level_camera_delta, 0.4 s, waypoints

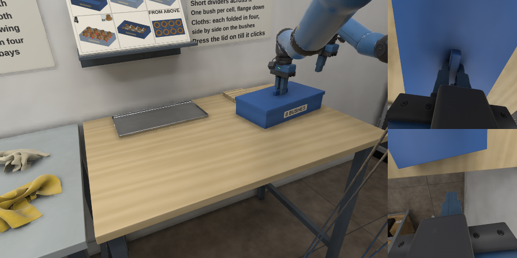R 568 347 1202, -7 99 12, -51 -14 85, 0. L 359 402 1080, 0 100 0, 52 0 -86, 16. Base. Camera 500, -2 47 88, 100 5 0

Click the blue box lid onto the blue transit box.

R500501501500500500501 L500510499500500500484
